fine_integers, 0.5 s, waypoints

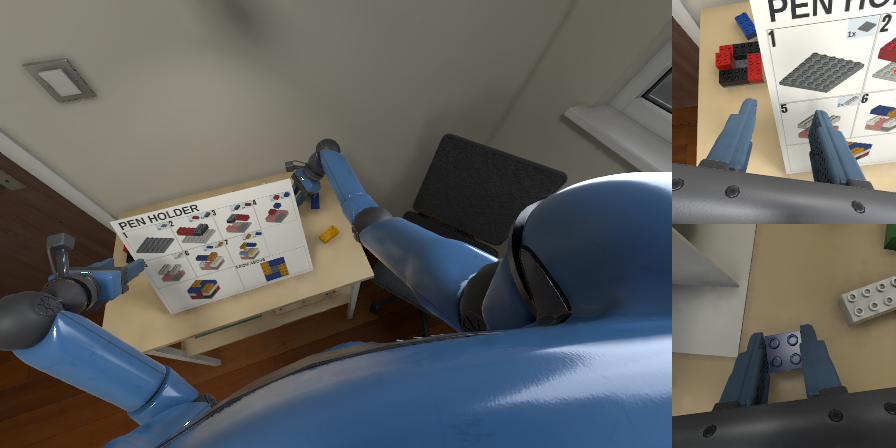R 654 -83 50, -6 65 -76, 98 17 6, 30. L 480 327 226, 69 -7 -72, -29 -94 -19, 48. Base. Camera 95 -26 748, 50 -20 -84, -37 -93 0
65391,-8349,4957,-16222,-19726,-6743,3023,48046,32654,22606,-28034,5320,-11484,4823,0,0,0

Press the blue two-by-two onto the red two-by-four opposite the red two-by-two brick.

67609,-9169,5338,-17580,-18454,-11401,0,48034,32633,22619,-28029,5320,-11485,4824,-2,-10,-2
